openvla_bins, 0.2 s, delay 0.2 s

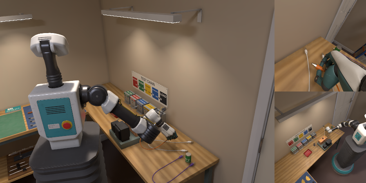R 240 323 1515, 26 75 60, 73 25 -63, 3, tips 20 34 106, 19 58 108, 7 45 62, -10 43 56, -22 42 51. Base. Camera 997, -6 -91 -41

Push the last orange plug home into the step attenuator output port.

125 114 133 127 106 116 0 128 128 128 128 128 128 128 128 128 128 128 128 128 128 128 128 128 128
